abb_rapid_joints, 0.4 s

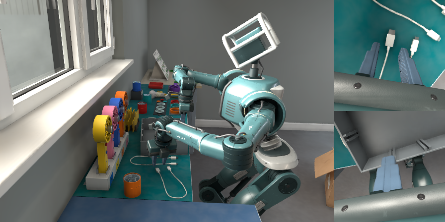R joints 98 21 -86 118 -85 93 -81, 338 -22 126, 7 0 -100, -2 -100 0, 0. L joints 84 64 -87 113 94 -69 -22, 440 216 55, 12 -33 -94, -94 -35 0, 32. Torso joints 252. Base. Camera 402 1183 631, 1 -94 -34, -100 -2 2
T_ROB_R: MoveAbsJ [97.7,20.9,-86.3,118.3,-84.8,93.0,-81.4], vmax, fine, tool0;
T_ROB_R: g_MoveTo 0.0;
T_ROB_L: MoveAbsJ [83.6,63.8,-87.5,113.1,93.6,-68.8,-21.8], vmax, fine, tool0;
T_ROB_L: g_MoveTo 32.1;
Set_torso [252.4];
Set_base [0.0,0.0,0.0];

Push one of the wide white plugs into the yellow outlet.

T_ROB_L: MoveAbsJ [79.8,61.7,-89.1,112.1,89.6,-64.9,-20.6], vmax, fine, tool0;
